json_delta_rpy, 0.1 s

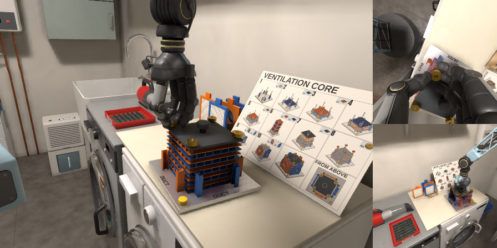R 544 -85 176, 0 0 -100, 100 4 0, 20, tips 0 -19 175, 30 13 176, 0 24 179, -30 13 176. Base. Camera 92 -519 402, 71 60 -36, 65 -76 3

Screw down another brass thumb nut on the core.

{"arm": {"position": {"x": 0.1, "y": 0.5, "z": 0.1}, "rotation": {"roll": 0.0, "pitch": 0.0, "yaw": -9.7}, "grip": 0.04}}
